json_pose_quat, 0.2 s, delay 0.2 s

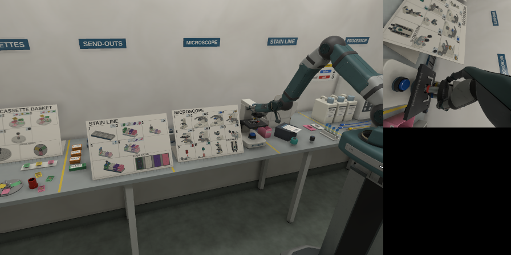R 120 -656 220, -43 -60 -68, 75 -66 11, 68, tips 14 28 127, 27 92 128, 4 130 119. Base. Camera 1005 530 796, -31 -85 -43, -94 33 3
{"arm": {"position": [0.120, -0.656, 0.220], "rotation": [0.210, 0.843, 0.357, -0.344], "gripper": 0.068, "thumb": [0.014, 0.028, 0.127], "index": [0.027, 0.092, 0.128], "middle": [0.004, 0.130, 0.119]}, "base": [0.000, 0.000, 0.000]}

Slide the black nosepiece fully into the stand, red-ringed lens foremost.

{"arm": {"position": [0.120, -0.665, 0.221], "rotation": [0.209, 0.842, 0.358, -0.344], "gripper": 0.053, "thumb": [0.016, 0.044, 0.124], "index": [0.025, 0.078, 0.129]}}
